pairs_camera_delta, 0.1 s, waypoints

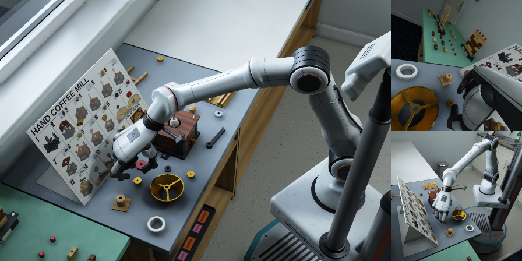R -187 140 1689, 0 67 74, -91 32 -28, 20, tips 24 37 155, 24 95 157, 9 61 105, -14 57 94, -31 55 84. Base. Camera 1389, -1 -67 -74

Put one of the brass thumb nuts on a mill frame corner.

position x=+1 y=+25 z=+30 rotation rx=+0.4 ry=-0.1 rz=+0.3 grip=+1 thumb thumb_x=+0 thumb_y=-1 thumb_z=+0 index index_x=+0 index_y=-1 index_z=-1 middle middle_x=+0 middle_y=+0 middle_z=+0 ring ring_x=+0 ring_y=+0 ring_z=+0 little little_x=+0 little_y=+0 little_z=+0 | base forward=+0 left=+0 turn_left=+0.0
